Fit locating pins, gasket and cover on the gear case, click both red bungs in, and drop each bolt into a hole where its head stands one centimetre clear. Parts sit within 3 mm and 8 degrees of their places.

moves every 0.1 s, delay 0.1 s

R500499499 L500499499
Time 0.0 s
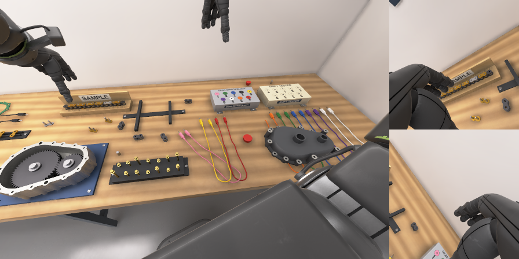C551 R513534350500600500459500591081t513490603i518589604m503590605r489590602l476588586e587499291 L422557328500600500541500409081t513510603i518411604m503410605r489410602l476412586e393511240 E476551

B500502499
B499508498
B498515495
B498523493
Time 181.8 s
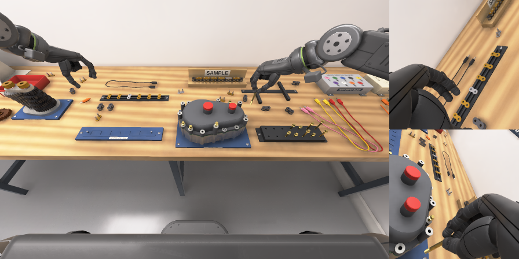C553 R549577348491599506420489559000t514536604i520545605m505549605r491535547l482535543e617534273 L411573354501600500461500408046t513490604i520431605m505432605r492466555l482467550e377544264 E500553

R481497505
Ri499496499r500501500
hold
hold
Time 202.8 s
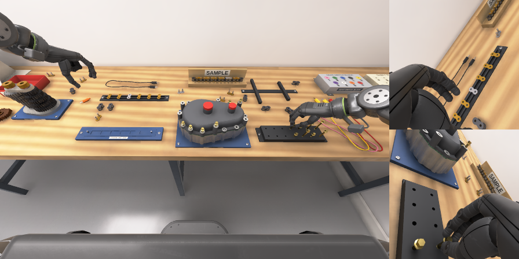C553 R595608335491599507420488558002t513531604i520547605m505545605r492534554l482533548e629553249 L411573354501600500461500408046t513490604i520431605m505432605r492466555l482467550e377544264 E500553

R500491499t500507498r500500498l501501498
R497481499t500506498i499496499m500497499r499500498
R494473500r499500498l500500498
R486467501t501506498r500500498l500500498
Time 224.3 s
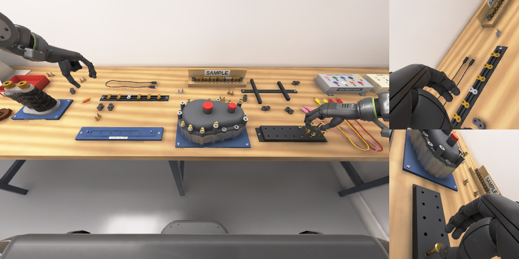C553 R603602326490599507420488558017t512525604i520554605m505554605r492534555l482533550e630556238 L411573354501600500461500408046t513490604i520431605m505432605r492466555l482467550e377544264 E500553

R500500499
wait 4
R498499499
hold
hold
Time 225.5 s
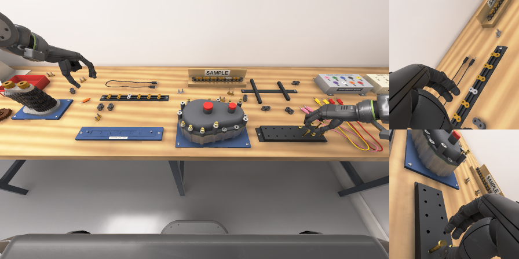C553 R603603326490599507420488558017t512525604i520554605m505554605r492534555l482533550e630556238 L411573354501600500461500408046t513490604i520431605m505432605r492466555l482467550e377544264 E500553

R500509499
R500508499
R500506499
hold
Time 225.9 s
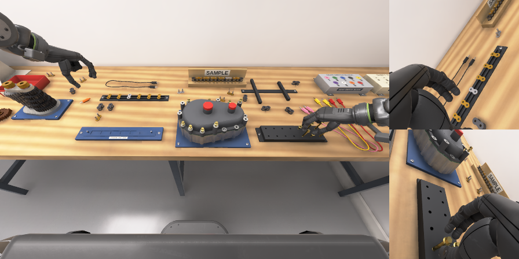C553 R603606326490599507420488558017t512525604i520554605m505554605r492534555l482533550e630556238 L411573354501600500461500408046t513490604i520431605m505432605r492466555l482467550e377544264 E500553

hold
hold
Rt500504500i500496500m500495500
hold
Rt500504500i500495500m500495500
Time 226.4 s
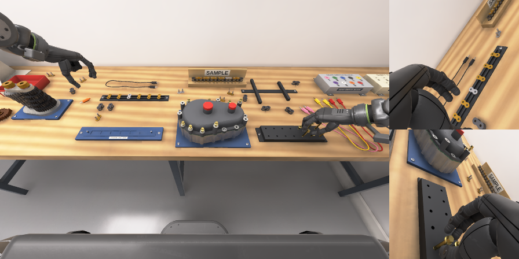C553 R603606326490599507420488558011t513527604i520551605m505551605r492534555l482533550e630556238 L411573354501600500461500408046t513490604i520431605m505432605r492466555l482467550e377544264 E500553

Rt500504500i500495500m500495500
Rt500504500i500495500m500495500
Rt500499500i500495500m500499500
Rt500503499i499499499m500498499
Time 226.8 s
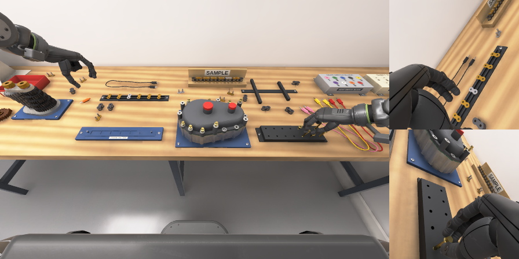C553 R603606326490599507420488558006t512529605i520546606m506547606r492534555l482533550e630556238 L411573354501600500461500408046t513490604i520431605m505432605r492466555l482467550e377544264 E500553

Rt501509497i499498498m499497497r500500499l500500499
Rt501512496i499498498m499496497r500500497l501500498
Rt501507498m500497499
R500498499i499496499l501500498
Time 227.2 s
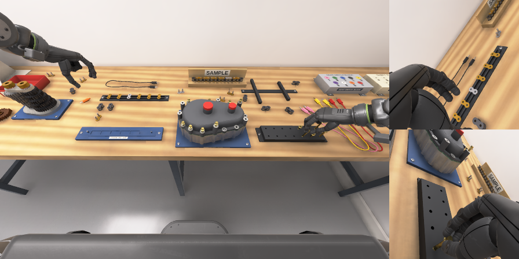C553 R603606326490599507420488558002t513532604i520547605m505545604r492534553l483533548e630556238 L411573354501600500461500408046t513490604i520431605m505432605r492466555l482467550e377544264 E500553

R499494499t501505499i499495499r500500498l500500498
R498487500t500507498r500500498l500500498
R497478500i499494498m500497499r500500498l500500498
R492471502i499495498r500500498
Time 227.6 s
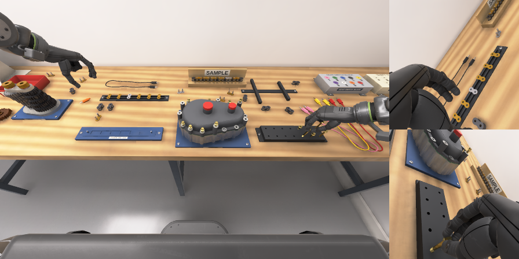C553 R602602326490599507420488558001t512532604i520546605m505546605r492534551l482533546e630556238 L411573354501600500461500408046t513490604i520431605m505432605r492466555l482467550e377544264 E500553

R486466504r500500498l500501498
R477465508r500501498
R468465511t502506498
R459467515
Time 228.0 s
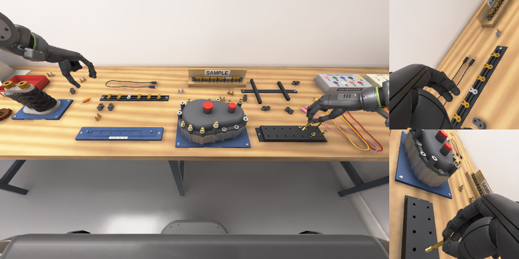C553 R595590329491599507420488558001t512532604i520545605m506546605r492535549l482534544e629554241 L411573354501600500461500408046t513490604i520431605m505432605r492466555l482467550e377544264 E500553

R452469518
R446472520r499501499l500501499e493480533
R443476521e490476538
R441479521t502508498m499496498e487475540
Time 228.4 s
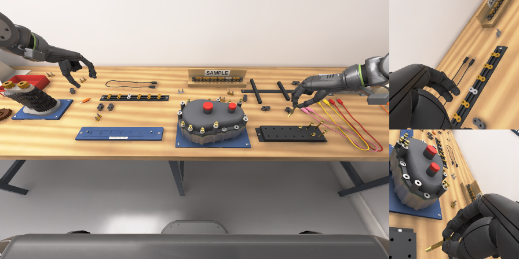C553 R577580336491599507420488558001t512532604i520545605m506545605r491535548l482535543e627548253 L411573354500600500461500408046t513490604i520431605m505432605r492466555l482467550e377544264 E500553

R439482521t502509497m499495498r500501499e483476543
R438485522t502510496i499495498e479475544
R438489523e475475545
R439493523t502509497i498494498e471477545
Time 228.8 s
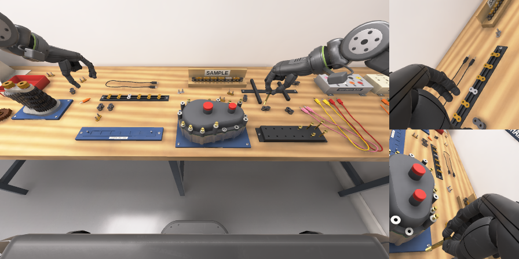C553 R556575344491599507419489558000t512534603i520546605m505544605r491536547l482535543e621539268 L411573354500600500461500408046t513490604i520431605m505432605r492466555l482467550e377544264 E500553

R440496522i498493498e468481544
R443501520e467484540
R448506519e467487536
R456512516e470493531
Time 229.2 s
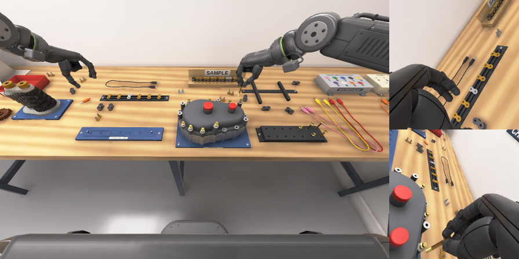C553 R535575352491599507419489558000t512533604i520546605m505544605r491536547l482535543e609532282 L411573354501600500461500408046t513490604i520431605m505432605r492466555l482467550e377544264 E500553

R465517513
R476518509
R486516505
R493510502t501507498
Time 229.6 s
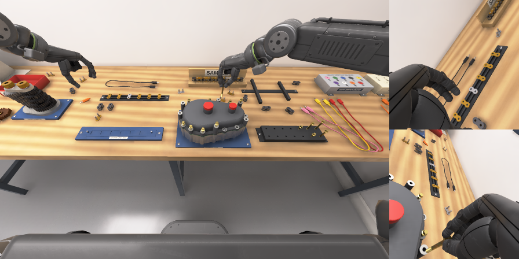C553 R525580356491599507420488558000t512533604i520546605m505544605r491536547l482535543e602532289 L411573354501600500461500408046t513490604i520431605m505432605r492466555l482467550e377544263 E500553

R498505500t501505499i499494498
hold
Rt501506498i499495498m500497499
Rt502508498
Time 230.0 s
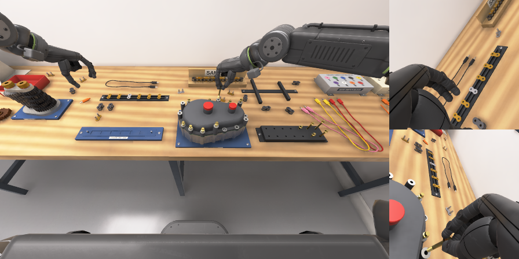C553 R524582357490599507420488558000t512532604i520545605m505544605r491536547l482535543e602532290 L411573354501600500461500408046t513490604i520431605m505432605r492466555l482467550e377544263 E500553

hold
hold
Ri498494498m500496498
R502500498
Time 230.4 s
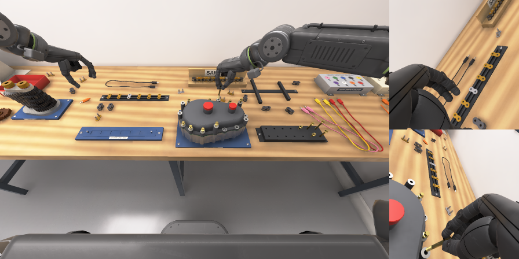C553 R524582357490599507420488558000t512533604i520545605m505544606r491536547l482535543e602532290 L411573354501600500461500408046t513490604i520431605m505432605r492466555l482467550e377544263 E500553

hold
hold
R501499499
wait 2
R500500498502500499500
